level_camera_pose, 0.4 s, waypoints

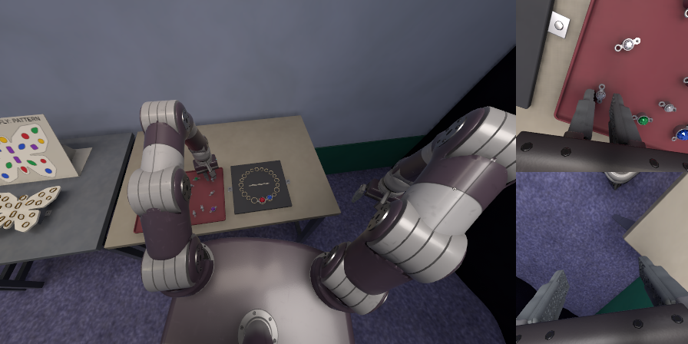R 417 651 284, 0 100 0, -87 0 49, 94. L -224 748 471, 0 100 -1, -93 0 -36, 23. Base. Camera 788, 0 83 55, 100 0 0
R604663321500600500413500549094 L444687368500600499407500464023 B500500500

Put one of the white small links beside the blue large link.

L444692368500600499408500460023
